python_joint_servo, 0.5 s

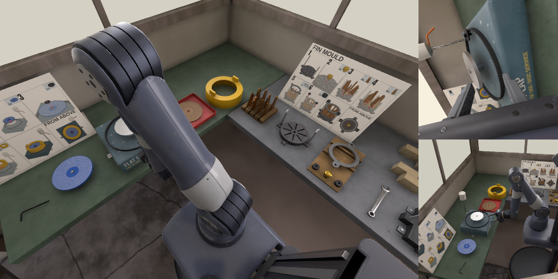R joints -13 40 135 14 -59 88, 465 47 117, 90 0 -44, -44 -1 -90, 54. Torso joints 499. Base. Camera -5 107 714, 43 -37 -82, -65 -76 0
arm.servo_j([-0.226, 0.694, 2.358, 0.241, -1.025, 1.536])
arm.gripper.move(0.054)
torso.move(0.499)
base.move(0.000, 0.000, 0.000)

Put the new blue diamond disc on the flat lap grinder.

arm.servo_j([-0.712, 0.772, 2.197, 0.767, -1.060, 1.435])
